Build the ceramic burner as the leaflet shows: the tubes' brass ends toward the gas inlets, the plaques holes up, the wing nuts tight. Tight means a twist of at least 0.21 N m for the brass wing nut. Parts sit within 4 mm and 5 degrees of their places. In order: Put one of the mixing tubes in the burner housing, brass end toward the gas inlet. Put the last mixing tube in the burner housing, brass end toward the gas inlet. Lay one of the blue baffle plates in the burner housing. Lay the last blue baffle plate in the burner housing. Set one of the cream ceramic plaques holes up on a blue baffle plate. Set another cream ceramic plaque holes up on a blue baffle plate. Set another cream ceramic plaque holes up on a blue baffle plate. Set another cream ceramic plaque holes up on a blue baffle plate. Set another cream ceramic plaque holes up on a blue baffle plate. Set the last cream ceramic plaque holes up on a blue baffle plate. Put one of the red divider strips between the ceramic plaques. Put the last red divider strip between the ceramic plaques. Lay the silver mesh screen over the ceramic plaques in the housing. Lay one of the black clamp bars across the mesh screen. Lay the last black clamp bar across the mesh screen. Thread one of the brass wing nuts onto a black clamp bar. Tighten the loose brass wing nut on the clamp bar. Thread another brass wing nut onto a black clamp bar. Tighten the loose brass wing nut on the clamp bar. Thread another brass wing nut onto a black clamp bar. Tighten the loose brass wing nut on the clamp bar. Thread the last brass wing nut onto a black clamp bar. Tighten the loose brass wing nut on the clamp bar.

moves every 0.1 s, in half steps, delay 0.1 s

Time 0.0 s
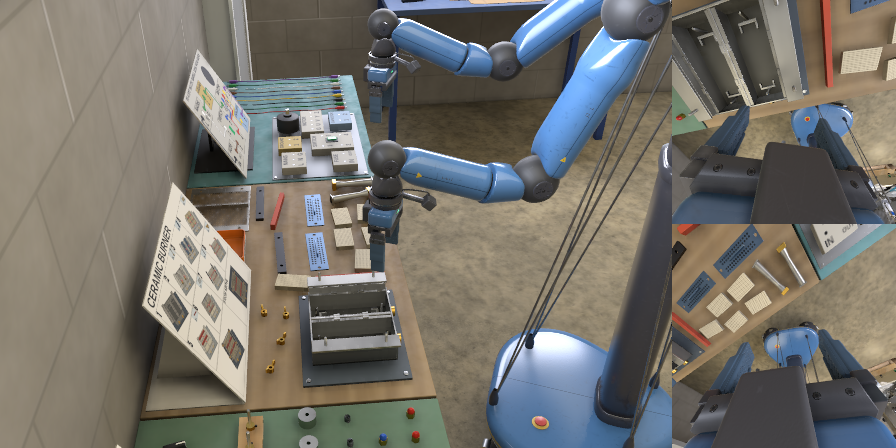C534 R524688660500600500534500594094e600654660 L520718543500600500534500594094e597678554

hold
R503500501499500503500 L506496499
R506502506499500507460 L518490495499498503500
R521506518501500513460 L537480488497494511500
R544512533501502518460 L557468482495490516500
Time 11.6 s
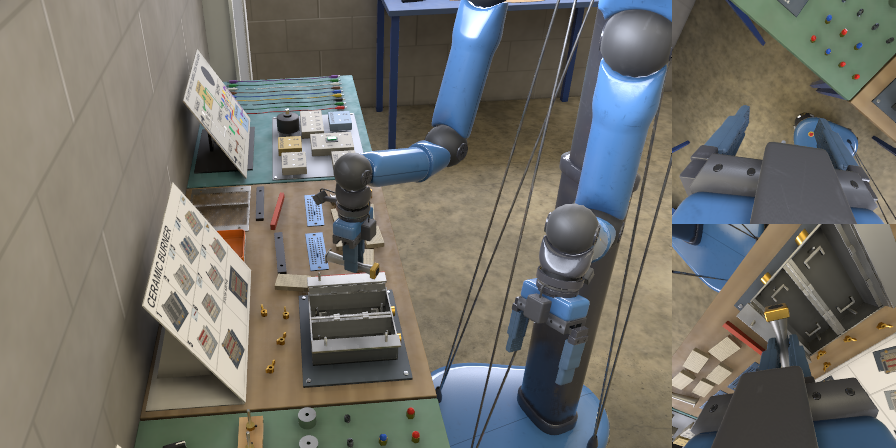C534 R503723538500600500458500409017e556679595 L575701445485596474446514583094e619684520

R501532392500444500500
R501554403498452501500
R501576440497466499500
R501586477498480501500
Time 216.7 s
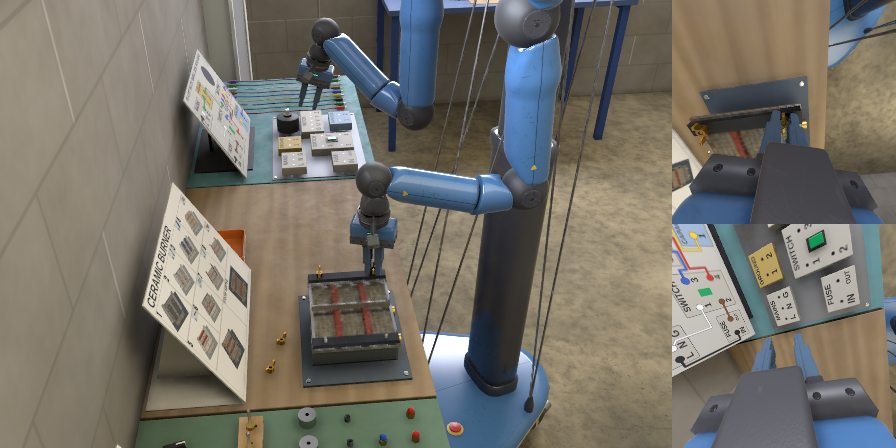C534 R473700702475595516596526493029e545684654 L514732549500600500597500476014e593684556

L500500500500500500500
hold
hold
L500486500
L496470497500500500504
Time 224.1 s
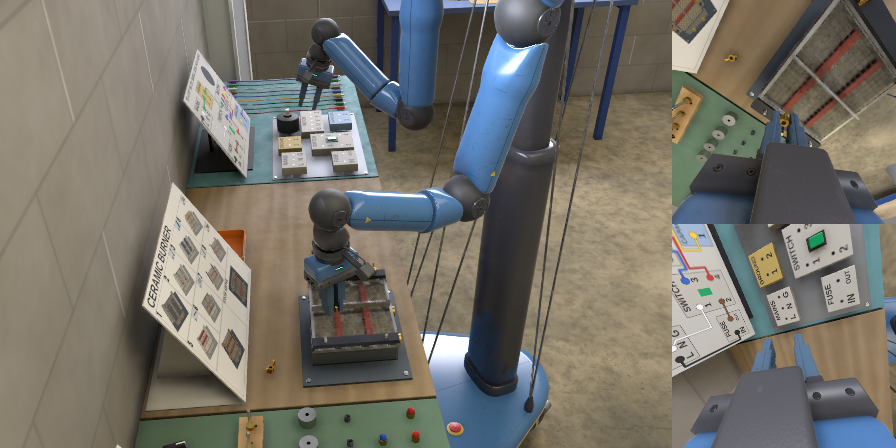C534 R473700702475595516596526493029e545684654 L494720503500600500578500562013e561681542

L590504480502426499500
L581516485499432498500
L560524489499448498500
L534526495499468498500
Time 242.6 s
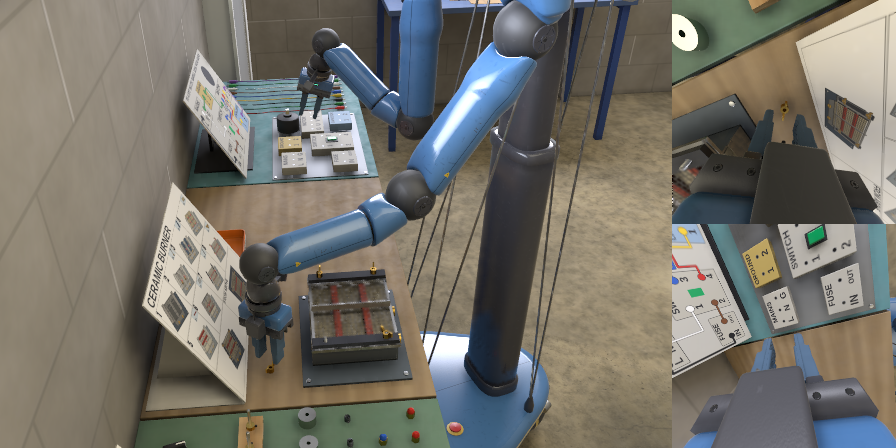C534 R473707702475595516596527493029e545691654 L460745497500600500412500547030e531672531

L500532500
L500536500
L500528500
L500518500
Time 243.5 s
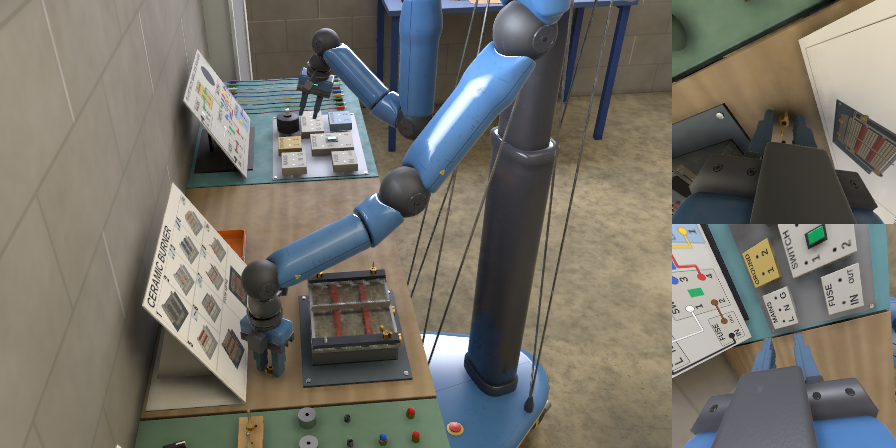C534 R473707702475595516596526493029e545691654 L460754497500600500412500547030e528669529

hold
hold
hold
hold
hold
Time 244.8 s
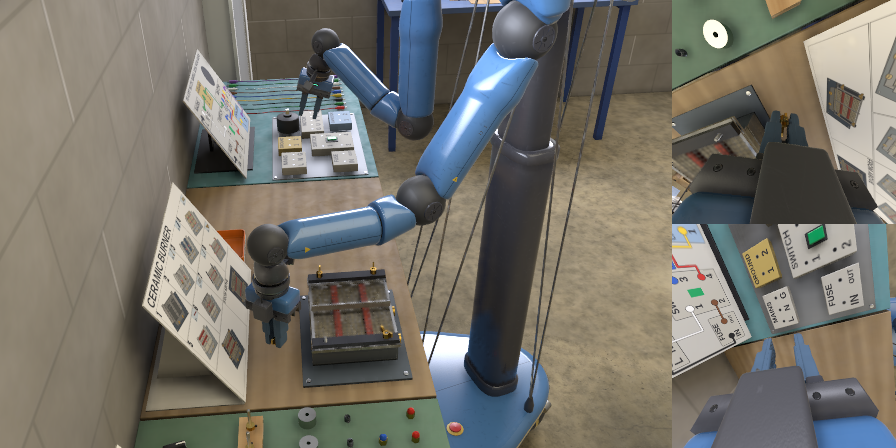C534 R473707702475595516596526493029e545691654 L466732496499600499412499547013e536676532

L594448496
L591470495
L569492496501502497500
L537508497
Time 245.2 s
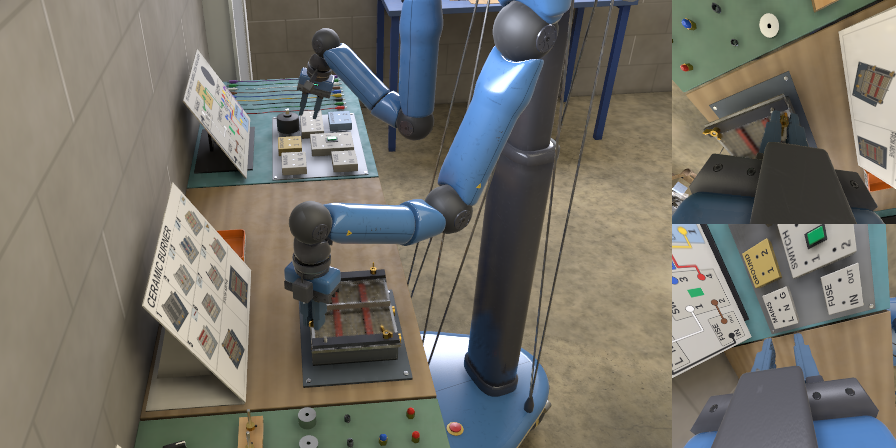C534 R473707702475595516596526493029e545691654 L485722495499600499412499548013e550684536

L515514498
L504512500
L503504501
hold
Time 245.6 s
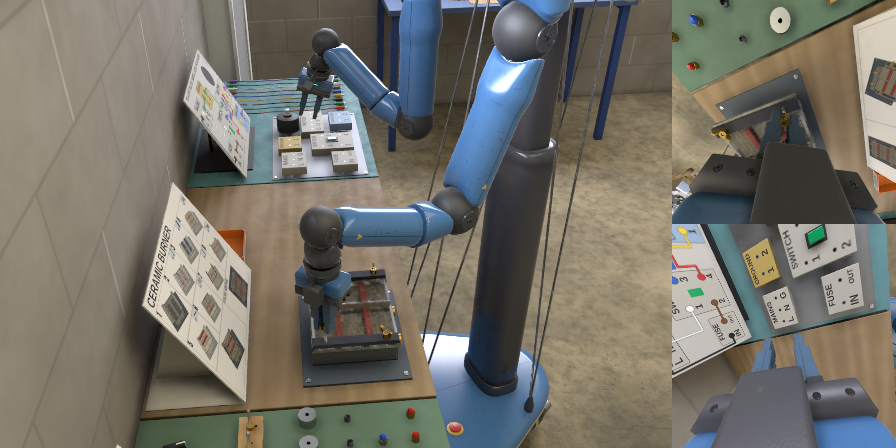C534 R473707702475595516596526493029e545691654 L488725495500600500412500548013e554685537

hold
L500500500
hold
hold
hold
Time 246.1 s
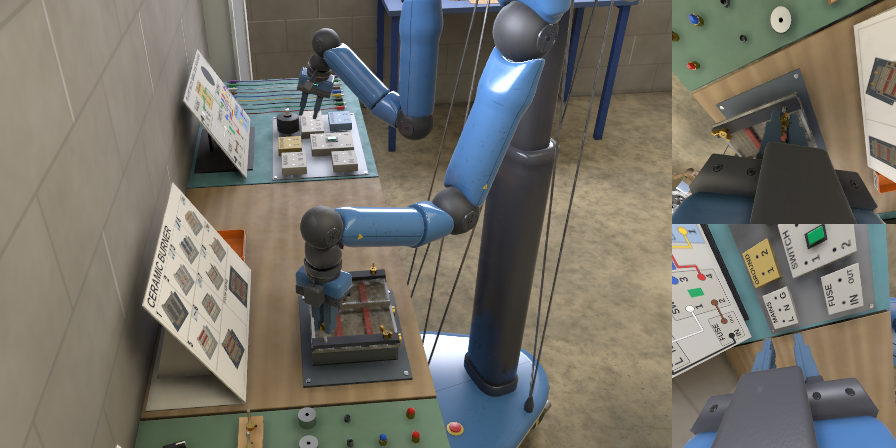C534 R473707702475595516596526493029e545691654 L488724495500600500412500548013e554685537

L500502500
L501504502
L501506502
L500508500
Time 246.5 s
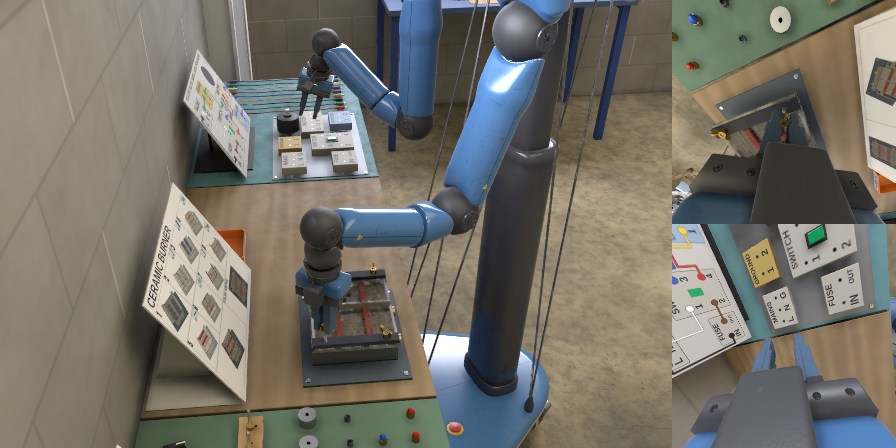C534 R473707702475595516596526493029e545691654 L488725495500600500412500548013e554685537

L500510500
L500510500
L500508500
L502508499
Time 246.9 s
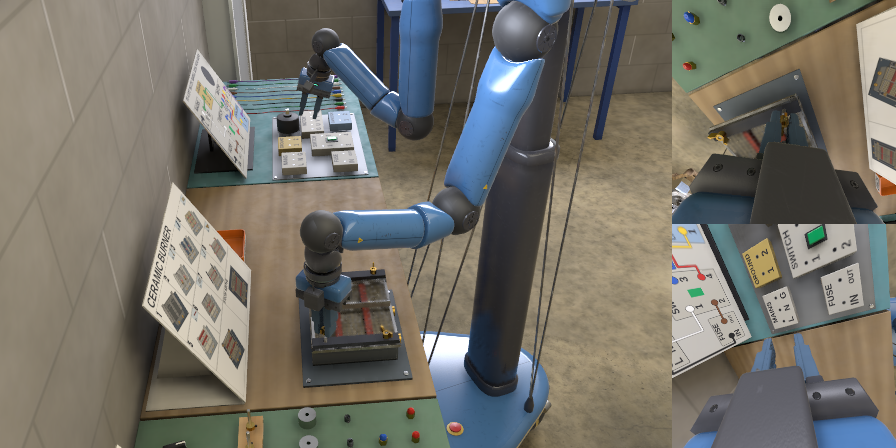C534 R473707702475595516596526493029e545691654 L488727495500600500412500548013e554685537

L502508499
L500508500
L501510502
L501510502
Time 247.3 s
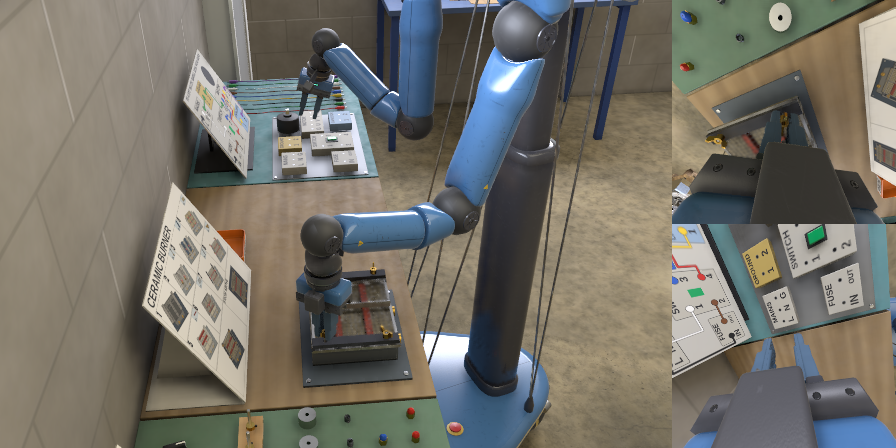C534 R473707702475595516596526493029e545691654 L488729495500600500412500548013e555686537

L500508500
L500508500
L500506500
L500504500
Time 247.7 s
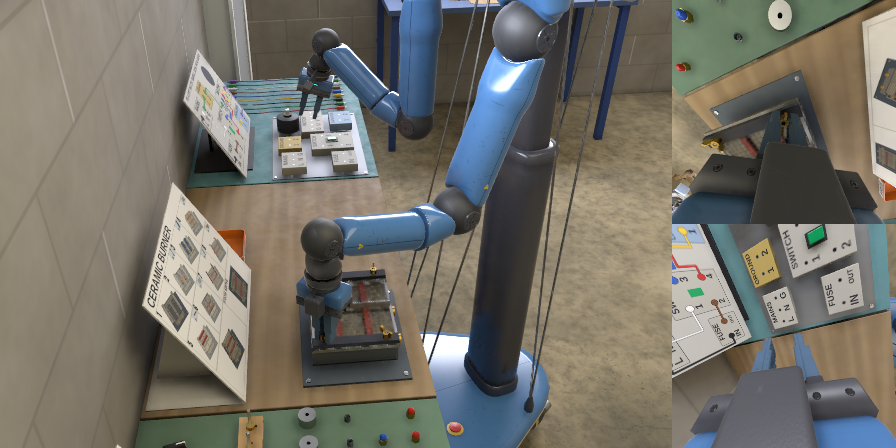C534 R473707702475595516596526493029e545691654 L488731495500600500412500548013e555686538

hold
hold
L500502500500524500500
L500502500500550500500
L500502500500572500500
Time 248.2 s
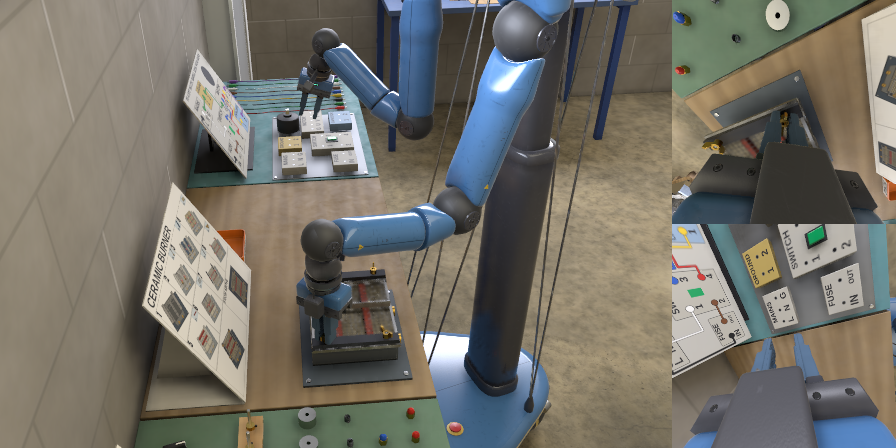C534 R473707702475595516596526493029e545691654 L488732495500600500416500555013e555686538

L500502500500590500500
L500502500500600500500
L500502500500602500500
L500502500500600500500
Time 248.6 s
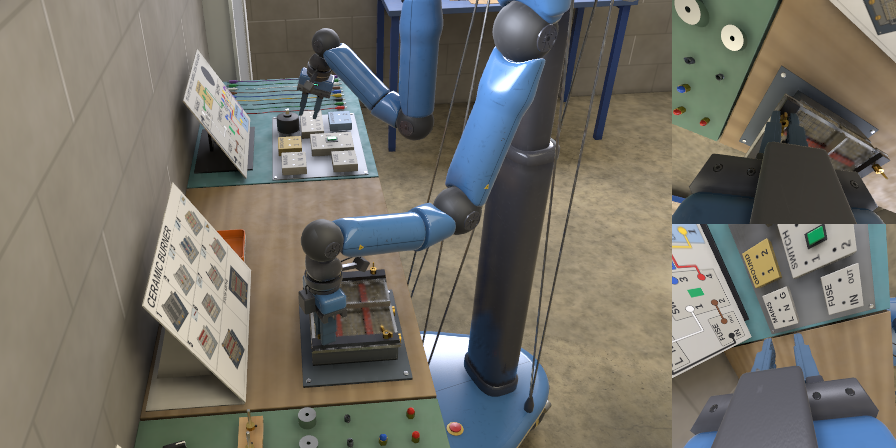C534 R473707702475595516596526493029e545691654 L488732495500600500466500594013e555686538

R500500500 L500502500500596500500
L500502500500582500500
L500502500500562500527
L500502500500538500500
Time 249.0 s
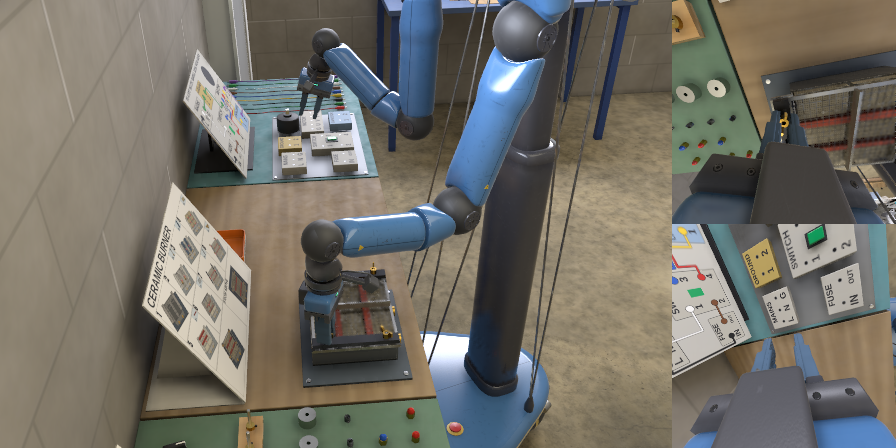C534 R473707702475595516596526493029e545691654 L488732495500600500534500594013e555686538

L500502500500518500500
hold
hold
hold
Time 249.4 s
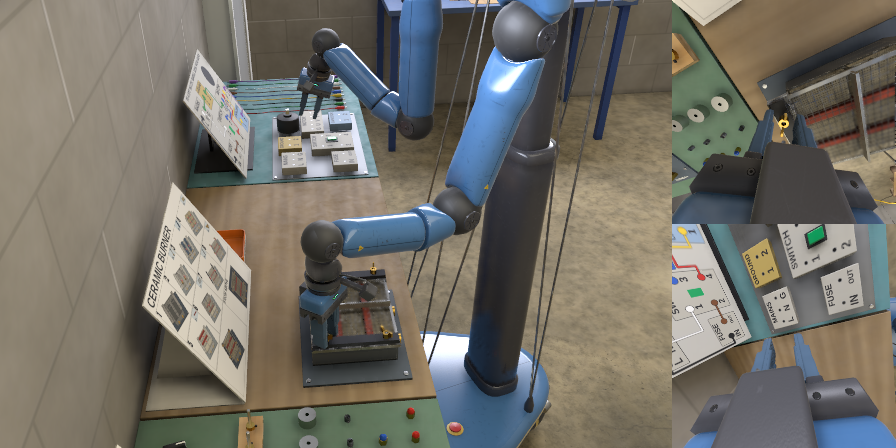C534 R473707702475595516596526493029e545691654 L488732495500600500551500586037e555686538

hold
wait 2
L494496501
L490494499
L504496486500494500500
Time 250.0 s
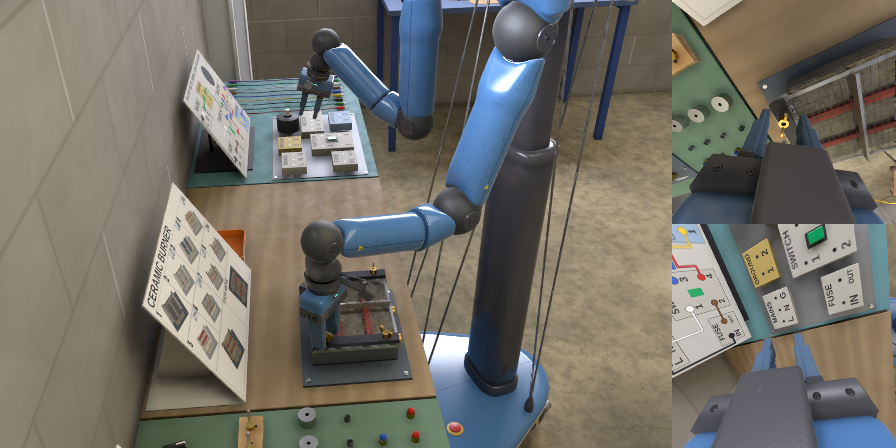C534 R473707702475595516596526493029e545691654 L488732495500600500551500586040e555686537

L522498474500490500500
L524500466500488500500
L519500464500488500500
L502500467500488500500
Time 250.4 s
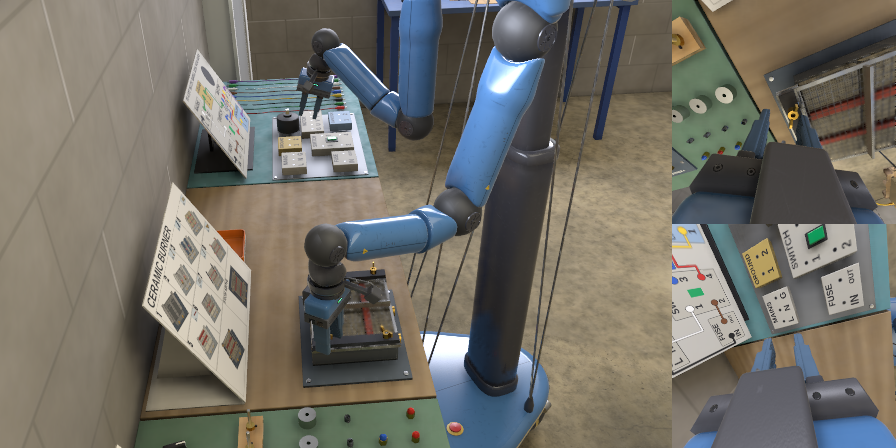C534 R473707702475595516596526493029e545691654 L491731489500600500544500590040e555685535

L483500473500488500500
L467498486497486499500
L459498500497486499500
L457500513500488500500
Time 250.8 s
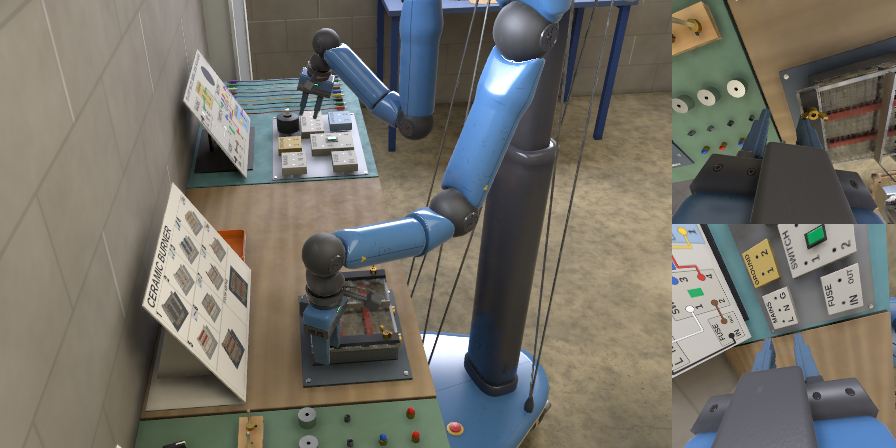C534 R473707702475595516596527493029e545691654 L488731485500600500536500593040e552683532

L459500521501488502500
L479500528500488500500
L497498531500488500500
L517498530500488500500
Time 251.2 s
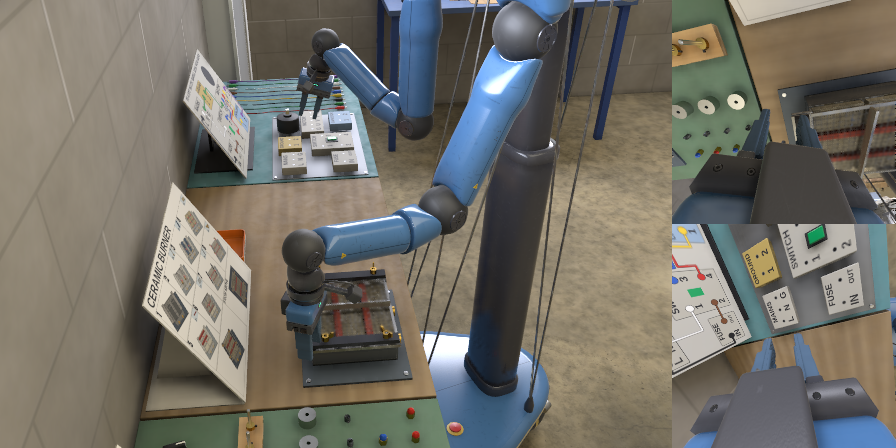C534 R473707702475595516596526493029e545691654 L481731489500600500527500596040e547682532

L532500524500488500500
L547500510500488500500
L557500496500488500500
L550502483500486500500
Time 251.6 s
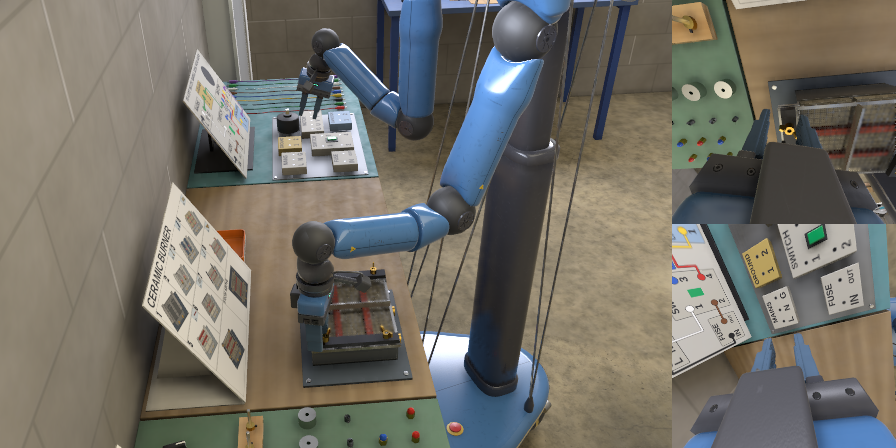C534 R473707702475595516596526493029e545691654 L488731493500600499517501599040e555686537

L536500473502486499500
L514500467502488499500
L492500465500488500500
L472500474500488500500
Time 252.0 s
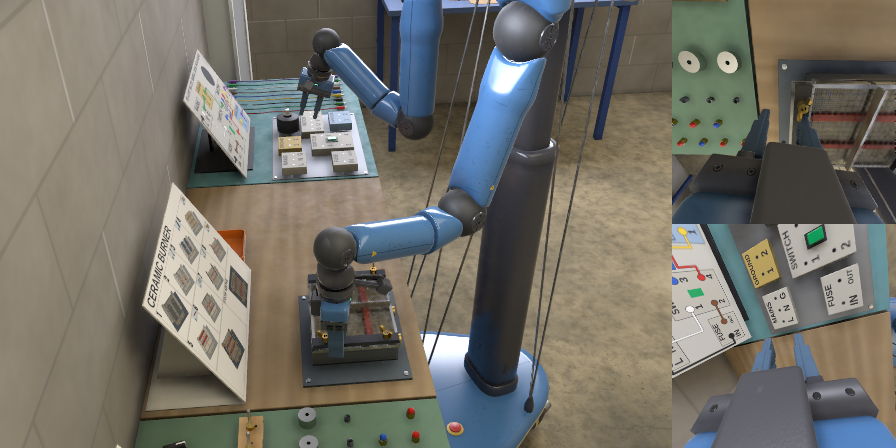C534 R473707702475595516596527493029e545691654 L494731488500600500508500600040e557686536

L459500488500488500500
L456500499498488501500
L457498506498488501500
L470498519500488500500
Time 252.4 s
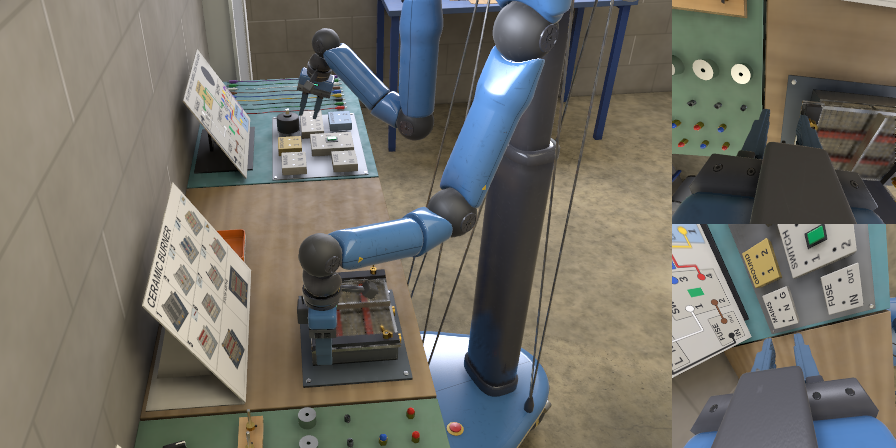C534 R473707702475595516596526493029e545691654 L487732485500600500499500600040e551683532

L485500531500488500500
L505500534500488500500
L524500530500488500500
L542500522500486500500
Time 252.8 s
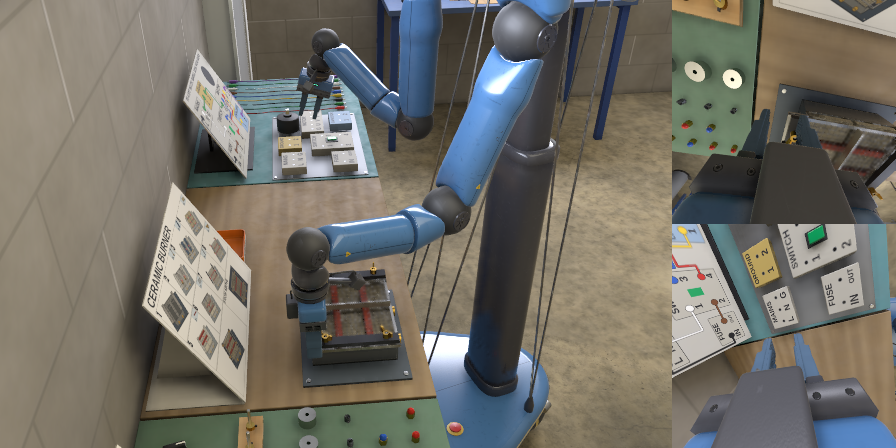C534 R473707701475595516596526493029e545691654 L483732490500600500490500599039e550683534

L554500515500486500500
L553500500500488500500
L542500486500488500500
L522500474502488499500
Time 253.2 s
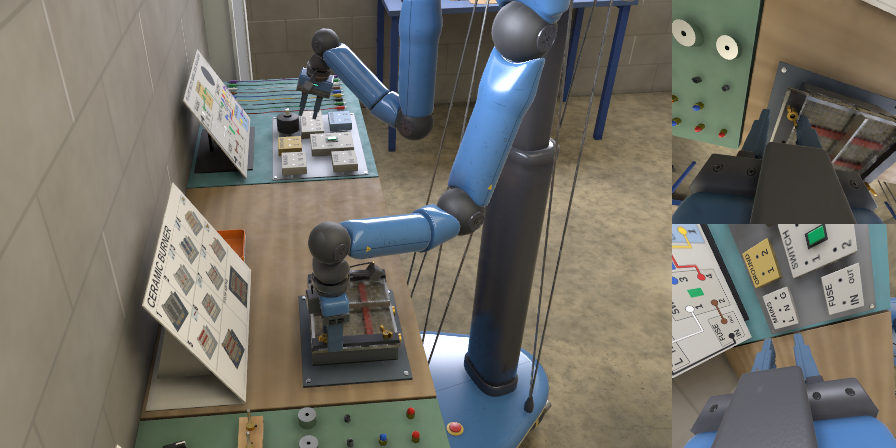C534 R473707702475595516596526493029e545691654 L494732493500600499478501598040e559687538

L504502466502488499500
L481500467500488500500
L468500475500488500500
L459498484498488501500
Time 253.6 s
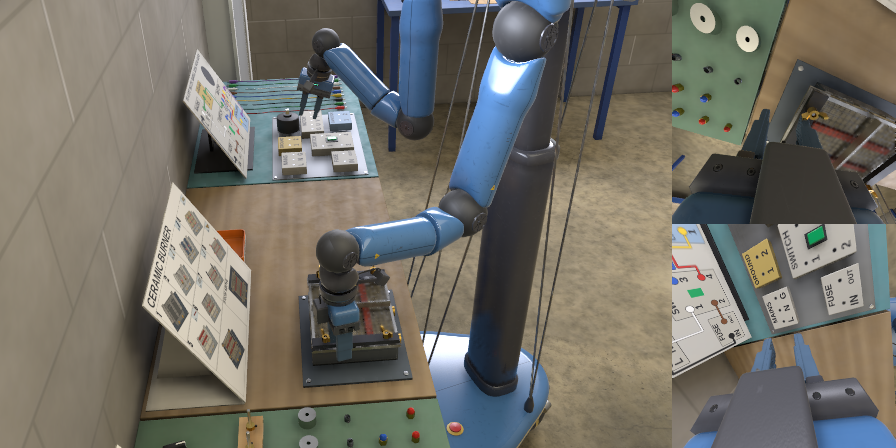C534 R473707702475595516596526493029e545691654 L495732487500600501470500596040e557686535

L457498492498488501500
L464500509500488500500
L476500523500488500500
L495498532500488500500
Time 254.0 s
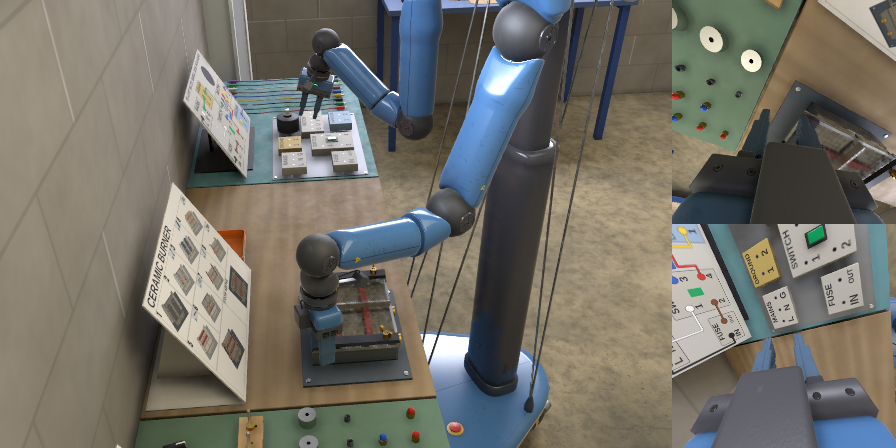C534 R473707702475595516596526493029e545691654 L486732485500600500462500592040e550683532

L512498537500486500500
L531500535500486500500
L547500531500488500500
L551500517500488500500
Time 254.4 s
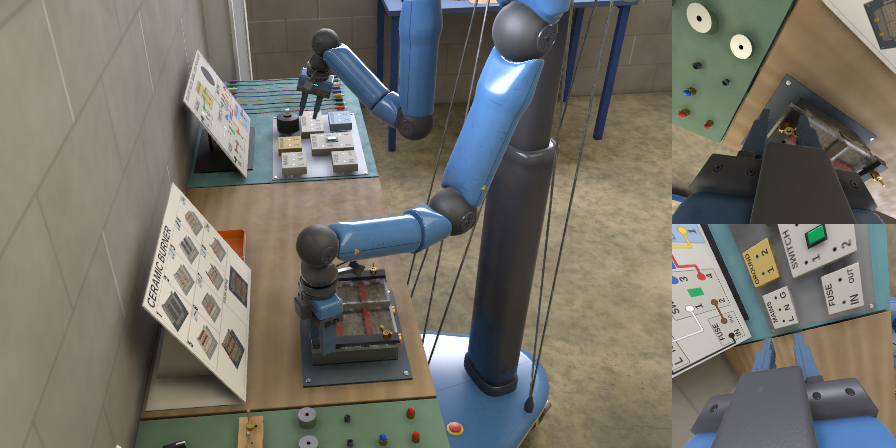C534 R473707702475595516596526493029e545691654 L488732492500600500452500588040e554685536

L543500499501488502500
L531502482502488499500
L516502471502488499500
L494500464500488500500
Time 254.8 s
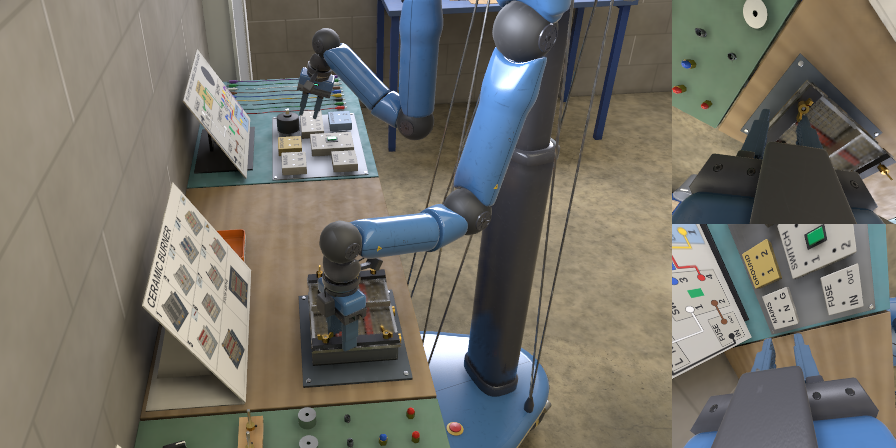C534 R473707702475595516596526493029e545691654 L497732493500600500445500583040e561688539

L476500465500488500500
L466500471500488500500
L462498478498488501500
L465500494498488501500
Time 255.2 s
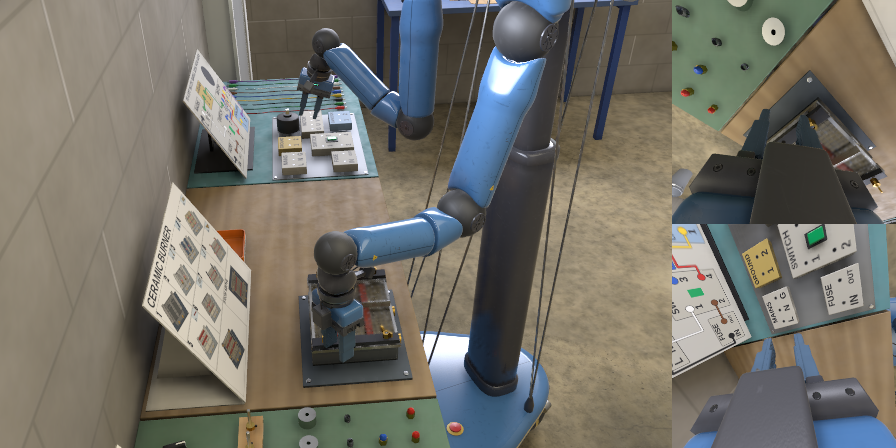C534 R473707702475595516596526493029e545691654 L493732486500600501437500578040e556685534

L469500515500488500500
L484498529500488500500
L498498538500486500500
L512500542500486500500
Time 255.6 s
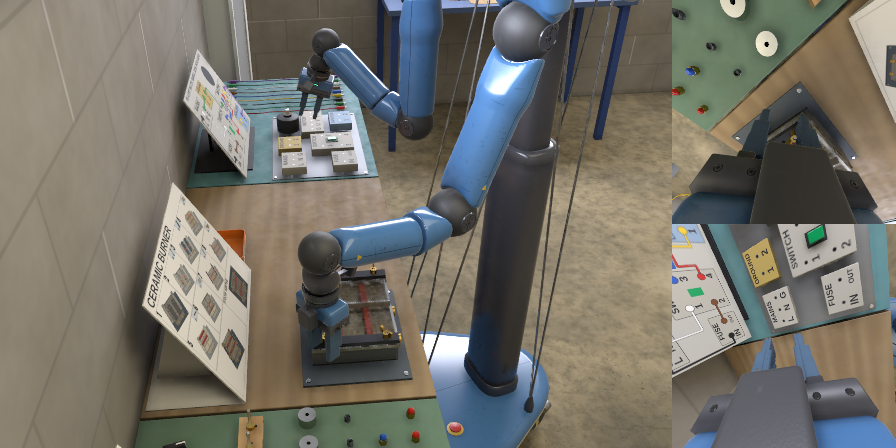C534 R473707701475595516596526493029e545691654 L488732488500600500430500571039e552684534

L521500541500490500500
L510500526500494500500
L492500507
L487500498
